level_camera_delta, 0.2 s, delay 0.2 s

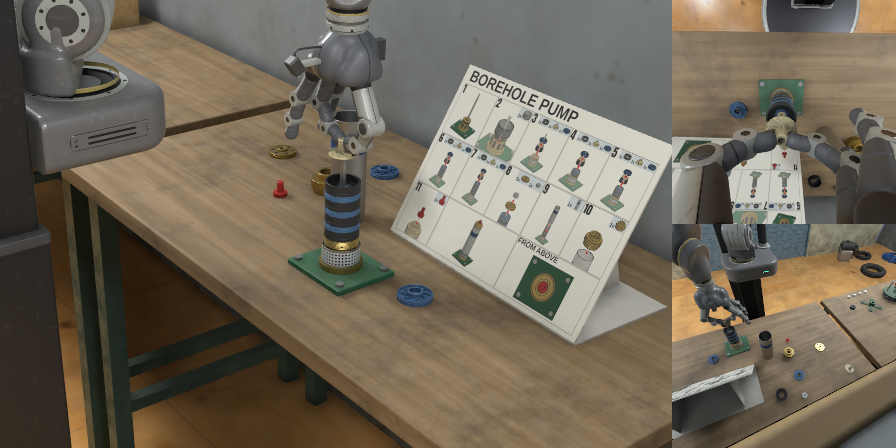R 22 596 1494, -1 100 2, -56 -2 83, 9, tips 0 -20 158, 30 94 176, 0 12 160, -30 95 176. Base. Camera 806, 1 44 90, 100 -2 0

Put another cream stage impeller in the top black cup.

R500537500500500500491t500504498i500501500m500494497r500500500 B500500500
